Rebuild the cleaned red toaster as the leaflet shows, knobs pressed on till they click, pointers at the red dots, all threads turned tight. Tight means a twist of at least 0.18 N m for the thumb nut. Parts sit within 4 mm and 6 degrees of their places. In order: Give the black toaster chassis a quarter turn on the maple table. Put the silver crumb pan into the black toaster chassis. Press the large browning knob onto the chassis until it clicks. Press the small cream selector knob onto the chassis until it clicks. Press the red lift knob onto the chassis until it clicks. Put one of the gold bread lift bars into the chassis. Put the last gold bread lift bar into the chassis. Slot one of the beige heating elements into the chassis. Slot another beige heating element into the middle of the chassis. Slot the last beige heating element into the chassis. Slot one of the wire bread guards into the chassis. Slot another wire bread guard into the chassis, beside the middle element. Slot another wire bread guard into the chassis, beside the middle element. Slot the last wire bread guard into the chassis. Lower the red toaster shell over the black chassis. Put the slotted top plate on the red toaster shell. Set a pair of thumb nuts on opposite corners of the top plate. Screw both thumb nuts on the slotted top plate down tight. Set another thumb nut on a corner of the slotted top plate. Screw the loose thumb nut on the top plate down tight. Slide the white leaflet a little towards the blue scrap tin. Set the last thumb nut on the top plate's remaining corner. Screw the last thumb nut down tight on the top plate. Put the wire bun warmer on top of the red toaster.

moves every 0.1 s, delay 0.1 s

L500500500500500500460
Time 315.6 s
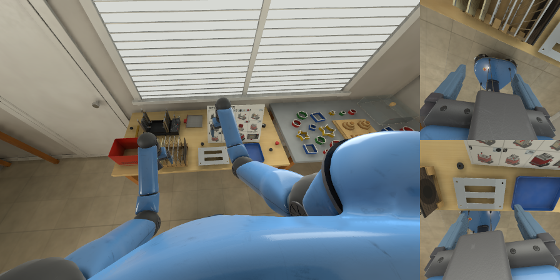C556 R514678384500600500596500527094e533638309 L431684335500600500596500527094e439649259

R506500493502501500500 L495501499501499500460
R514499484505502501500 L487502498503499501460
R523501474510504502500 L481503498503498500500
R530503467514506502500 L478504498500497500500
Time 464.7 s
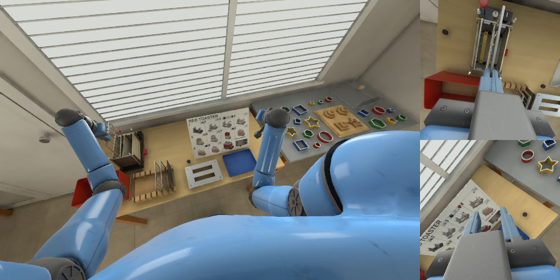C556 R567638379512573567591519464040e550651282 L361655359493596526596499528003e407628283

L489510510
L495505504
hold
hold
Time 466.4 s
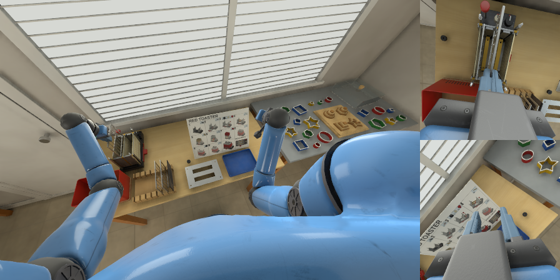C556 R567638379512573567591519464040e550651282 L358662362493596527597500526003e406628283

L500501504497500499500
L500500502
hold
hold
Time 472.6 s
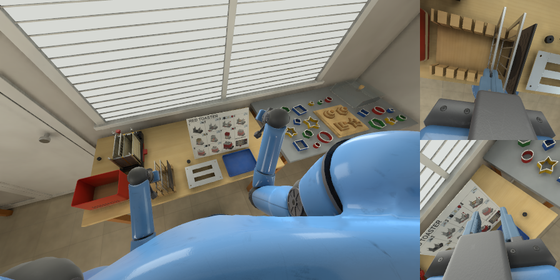C556 R567638379512573567591519464040e550651282 L422695316495596526596497528004e443654224

hold
L500489500
L500478500
L499467500
L498460501
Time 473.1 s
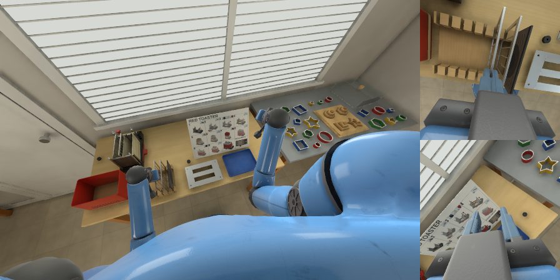C556 R567638379512573567591519464040e550651282 L422686316495596526596497529004e443654226

L491460507501499501500
L481464515502500501500
L473467522503500502500
L467468526505500503500
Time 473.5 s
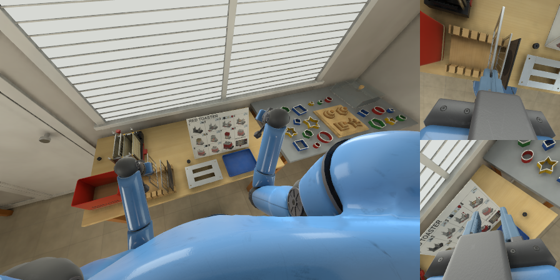C556 R567638379512573568591519464040e550651283 L416671321494596528595497530003e439653239

L465469527506500504500
L465469527507500504500
L465470526507500504500
L465471527506500504500
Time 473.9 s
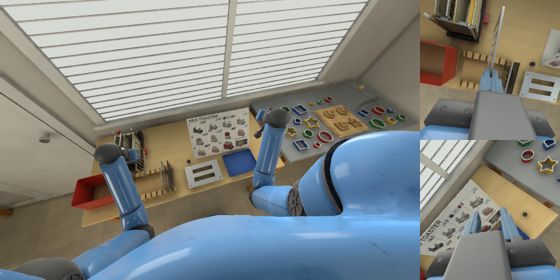C556 R567638379512573567591519464040e550651282 L399656334488592538595500530003e432650253

L464473528505500503500
L464476529504500502500
L463481530500500501500
L462487530497501500500
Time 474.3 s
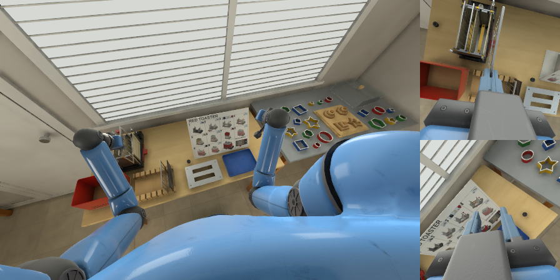C556 R567638379512573567591519464040e550651282 L383646347486590542596501529003e421643268

L464500530493501498500
L467513528489500496500
L474522524490500496500
L481526519493501498500
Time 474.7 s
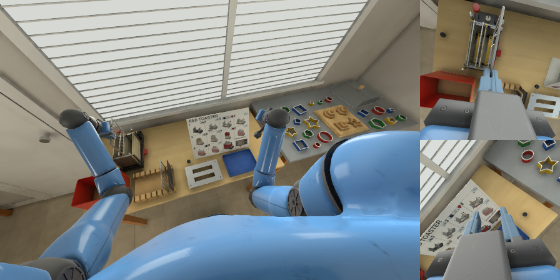C556 R567638379512573567591519464040e550651282 L368650360491595529596500528003e410631282

L487522512496500499500
L492514507
L497507503500500500500
hold
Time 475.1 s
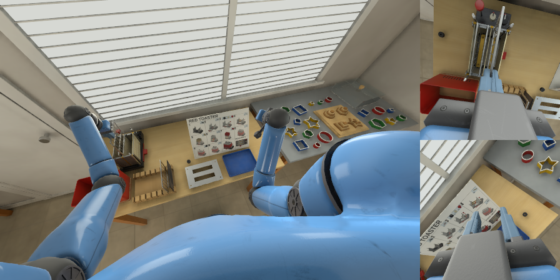C556 R567638379512573567591519464040e550651282 L364657364493597525596500528003e408627285

hold
hold
hold
L501502499502501501500
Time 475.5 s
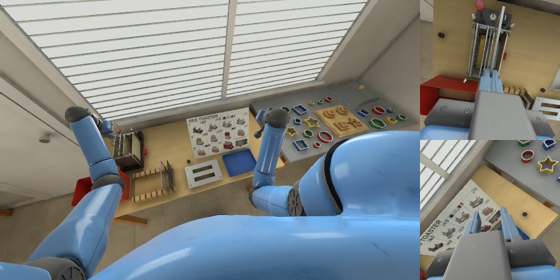C556 R567638379512573567591519464040e550651282 L364657364493597525596500528003e408627285

L501504498504502501500
L501505497504501501500
L501505497
L501505498501500500500
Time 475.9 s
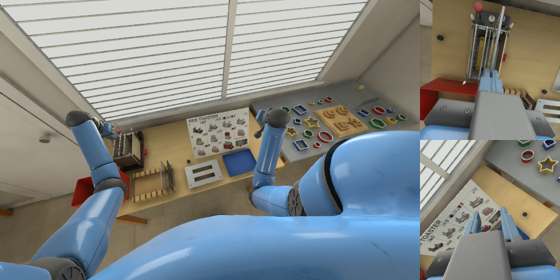C556 R567638379512573567591519464040e550651283 L364660363492595530596500526003e409630282

L500505499
L500505500499500500500
L500504502497500499500
L499502504497500499500
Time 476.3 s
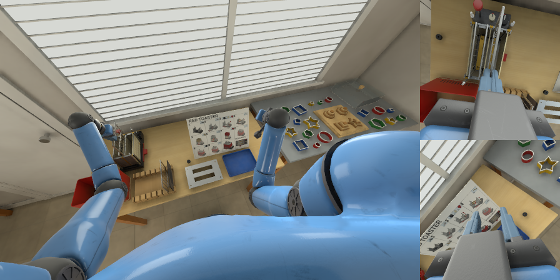C556 R567638379512573567591519464040e550651282 L364662363492596528596500526003e409630282

L499501503497500499500
hold
hold
L500499500
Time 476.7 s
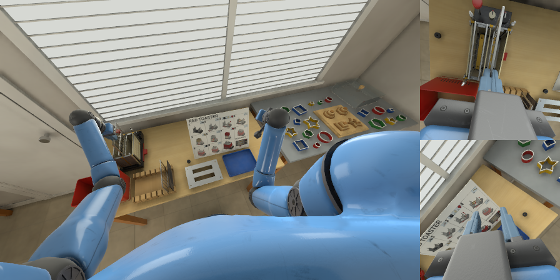C556 R567638379512573567591519464040e550651282 L364662364493597525596500526003e409628284

hold
L500501500
L500511500
L500522500
L500529500
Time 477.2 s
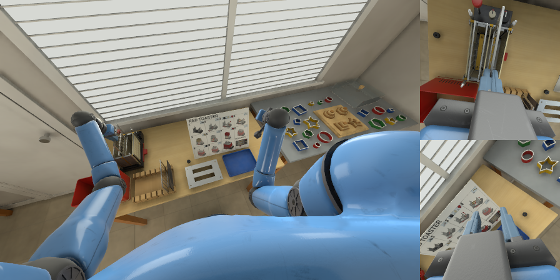C556 R567638379512573567591519464040e550651282 L364669365493597525596500526003e409629284

L500532499
L500533499
L500531500
L500525500
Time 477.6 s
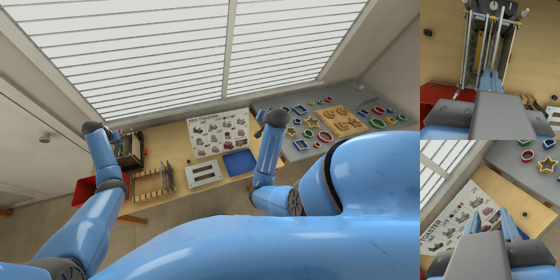C556 R567638379512573567591519464040e550651282 L364684365493597525596500526003e410631282

L500518500
L501513499
L501510499
L500505499
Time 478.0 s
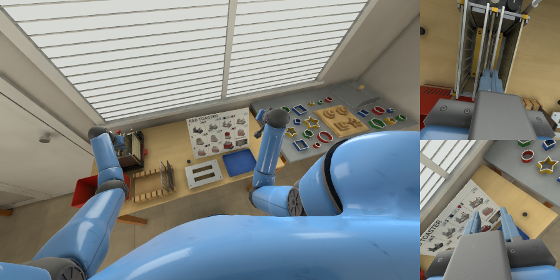C556 R567638379512573567591519464040e550651282 L364689365493596525596500526004e410631282

L500502500
hold
hold
L500502500500500500510
hold
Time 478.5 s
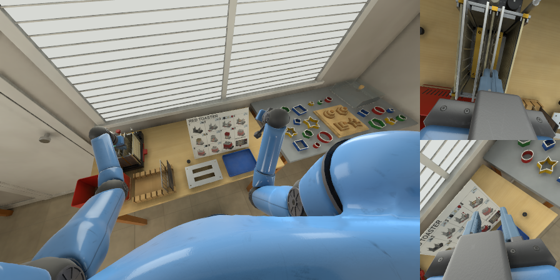C556 R567638379512573567591519464040e550651283 L364689365493596525596500526003e410631282

hold
hold
hold
L500500499
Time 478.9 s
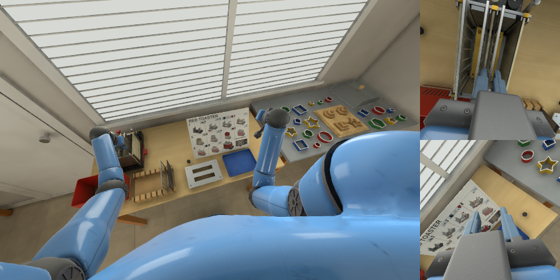C556 R567638379512573567591519464040e550651282 L364690365493597525596500526013e410631282

L500493499500500500503
L501480499
L510472494
L525472485
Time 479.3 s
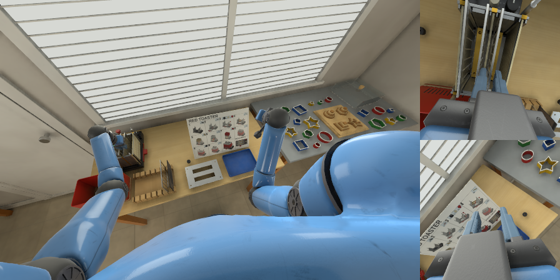C556 R567638379512573567591519464040e550651282 L365684364493596526596500526016e411632280

L537477479
L544486476
L547495474
L547502473
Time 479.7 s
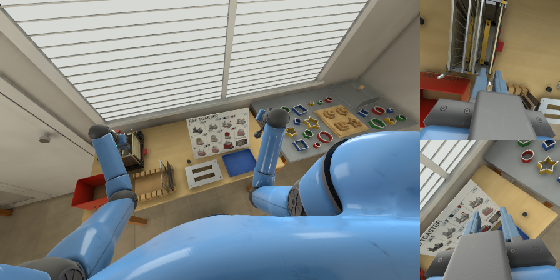C556 R567638379512573567591519464040e550651282 L384675353493596526596500526016e422642270

L546506472
L545508472
L544509471
L544510470499499500500
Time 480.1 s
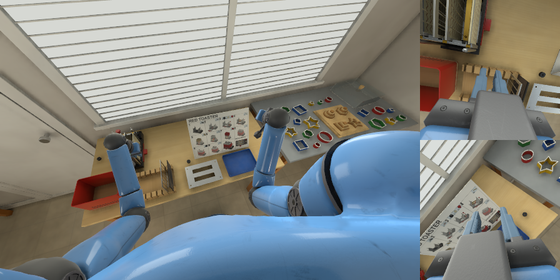C556 R567638379512573567591519464040e550651282 L401678342493596526596500527016e433650255

L543510468
L542510467
L539510469500500499500
L534509471
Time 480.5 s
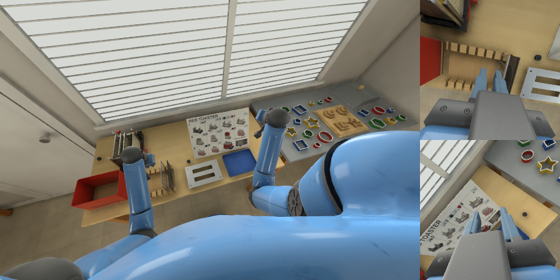C556 R567638379512573567591519464040e550651282 L420682328492596525596501528016e440653238

L526508476
L518506484
L510504491
L504502496
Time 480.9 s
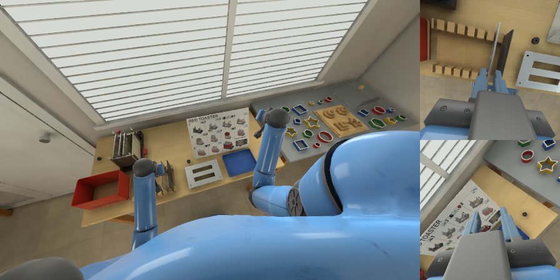C556 R567638379512573567591519464040e550651283 L430685319492596525596500528016e442654229

hold
hold
L500500500500499500500
hold
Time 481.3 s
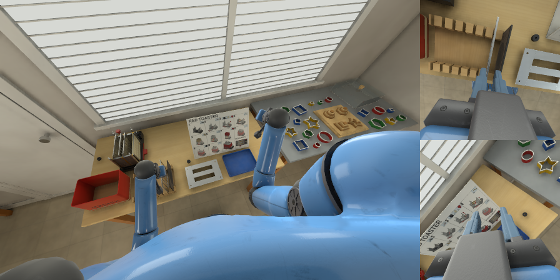C556 R567638379512573567591519464040e550651282 L431686318492597525596500528016e442654228

hold
L498511499500500498500
L497521499501500497500
L497521500501500498500
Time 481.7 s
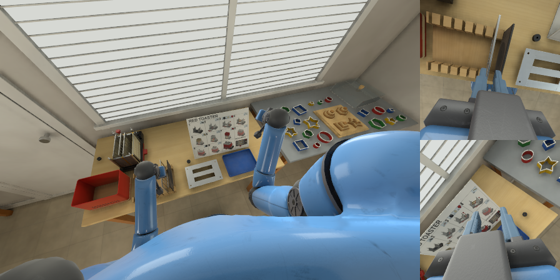C556 R567638379512573567591519464040e550651282 L430691318495597525596498528016e442654226

L499515500
L500508499
hold
L500500500
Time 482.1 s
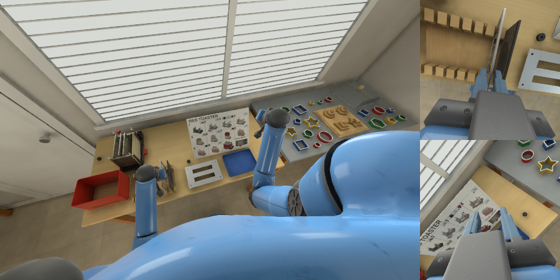C556 R567638379512573567591519464040e550651282 L430695318495597526596497528016e443654225

L500500500500500500484
hold
hold
hold
hold
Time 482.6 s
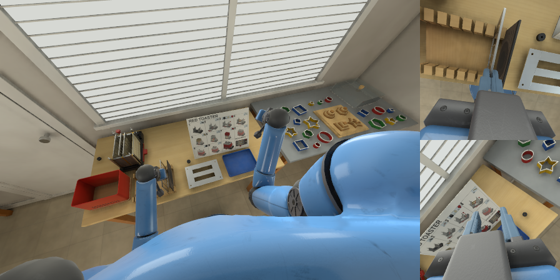C556 R567638379512573567591519464040e550651282 L430695318496597526596497528004e443654225

L500500500500499500500
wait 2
L499489500
L499476500
L500465500
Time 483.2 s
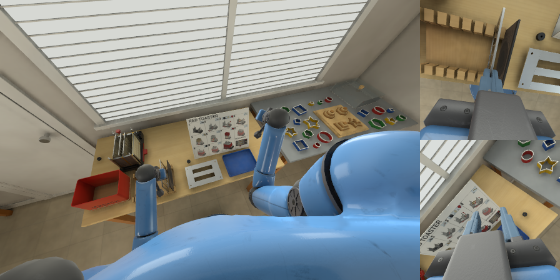C556 R567638379512573567591519464040e550651282 L430690318496597526596497528004e443654227

L498459502
L488461511501499500500
L476468521502500501500
L468472529504500502500
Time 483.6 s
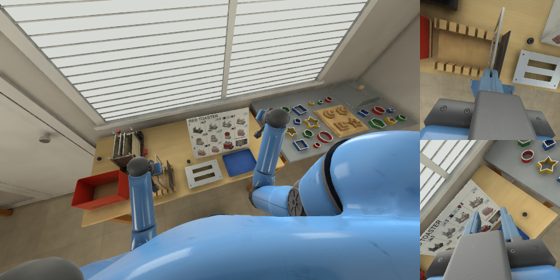C556 R567638379512573568591519464040e550651283 L426675322495596527596497529003e440654237

L464472533505500502500
L463471533506500502500
L463472532507500503500
L464472532507500503500
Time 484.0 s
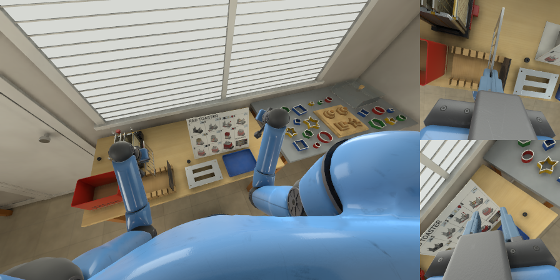C556 R567638379512573567591519464040e550651282 L410663336493594534596497529003e434650253

L464471532507500503500
L463472532506500503500
L463474532504500503500
L462476531
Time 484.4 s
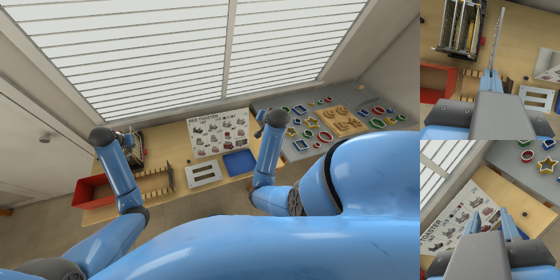C556 R567638379512573567591519464040e550651283 L394651350489590542596498528003e425644268

L462479530499500501500
L462488528494500499500
L464500524489500497500
L475518514488501497500
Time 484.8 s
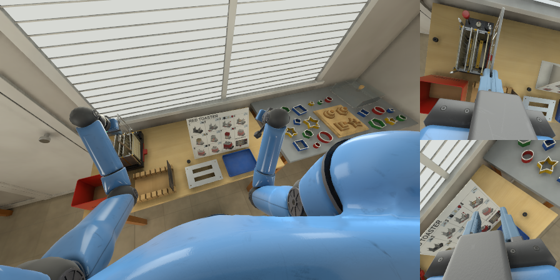C556 R567638379512573567591519464040e550651282 L377644364490593537596499528003e413630284

L487532505491500498500
L496531500495500499500
L500521499
L502511498499500500500
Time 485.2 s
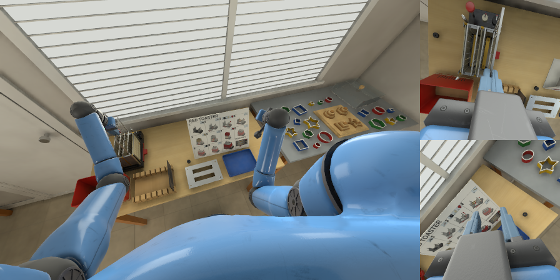C556 R567638379512573567591519464040e550651282 L371656366493596525596500527003e412628286

hold
hold
L500500500
hold
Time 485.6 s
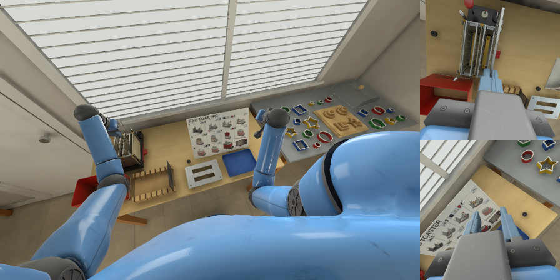C556 R567638379512573567591519464040e550651282 L372657366493597525596500527003e412628286

hold
L500501500501500500500
L500502500502501500500
L500503500502501500500
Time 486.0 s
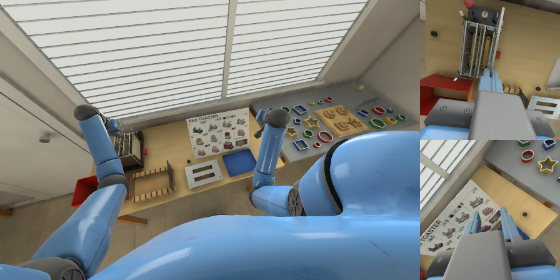C556 R567638379512573567591519464040e550651282 L371658366493596526596500527003e412629285

L500503500502501500500
L500504500502500501500
L500505499502500501500
L501506498
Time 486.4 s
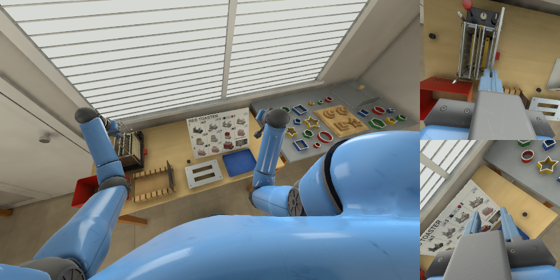C556 R567638379512573567591519464040e550651282 L372660366493596529597500526003e413631283

L501505497
L500504500499500500500
L499503502497500499500
L499502504497500499500
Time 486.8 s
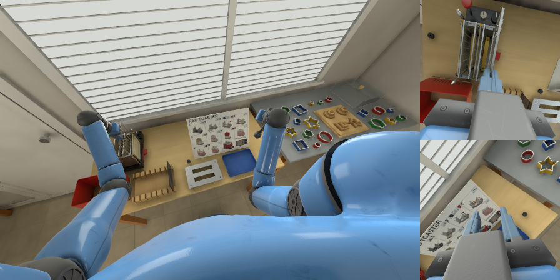C556 R567638379512573567591519464040e550651283 L371662366493596527597499526003e412630284

L500502504497500499500
L500500502
hold
hold
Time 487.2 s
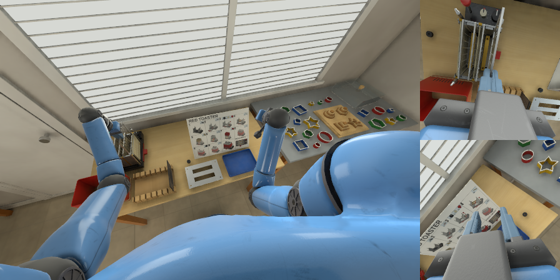C556 R567638379512573567591519464040e550651282 L371663367494597524597499526003e412628286

hold
hold
L500511500
L500524500
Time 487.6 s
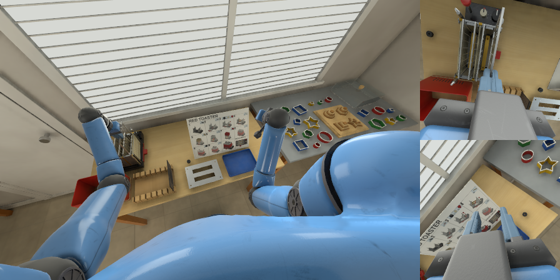C556 R567638379512573567591519464040e550651282 L371665367494597524597499526003e412629285

L501530500
L501531500
L501533499
L500531499
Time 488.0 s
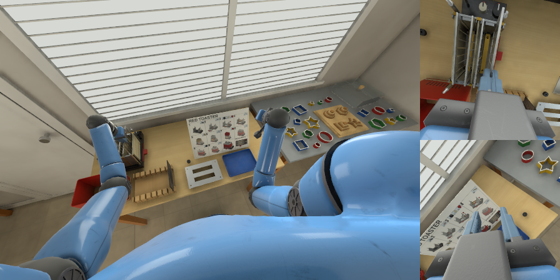C556 R567638379512573567591519464040e550651282 L372679367494597524597499526003e413631283

L500525500
L500518500
L501513500
L501510500
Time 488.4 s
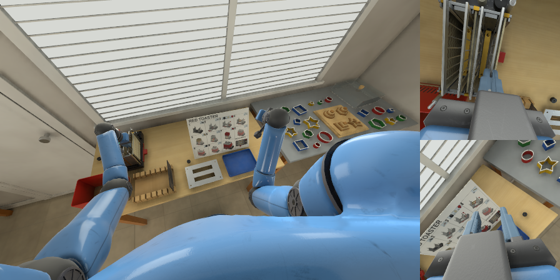C556 R567638379512573567591519464040e550651282 L371688367494597524597499526003e413631283

L500506499
L500505499
hold
hold
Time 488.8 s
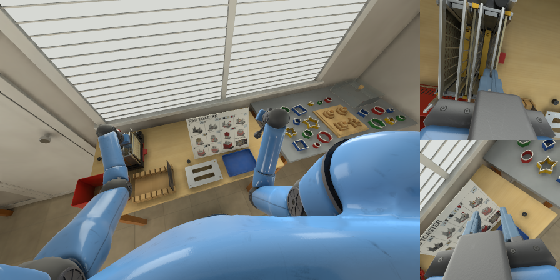C556 R567638379512573568591519464040e549651283 L371689368494597525597500526003e413631283

L500495500
L500484500
L500475501
L501473500
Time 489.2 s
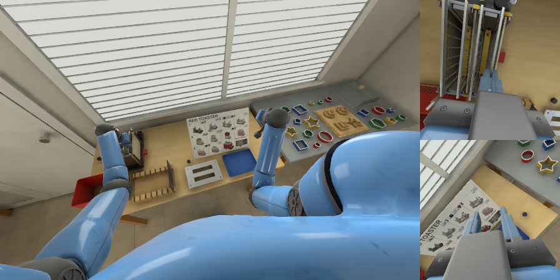C556 R567638379512573567591519464040e550651282 L372683367494597524597499526003e414631283

L501472500
L500473500
L500474500
L500474500501500500500
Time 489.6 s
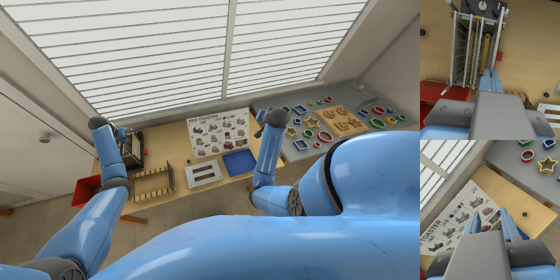C556 R567638379512573567591519464040e550651283 L372671367494597524597499526003e413630284

L500474500
L500475500
L500477500500500500500
L499483500
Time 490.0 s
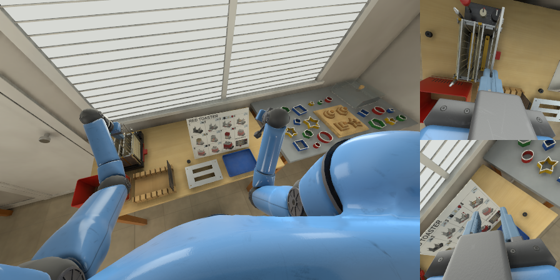C556 R567638379512573567591519464040e550651282 L372661367494597525597499526003e412628286

L499491500
hold
L500499499
hold
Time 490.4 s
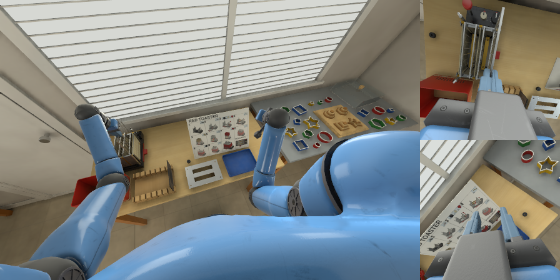C556 R567638379512573567591519464040e550651282 L371658367494597525597499526003e411627286

hold
hold
L501501499501500500500
L501502497503500501500
L501504497503500501500
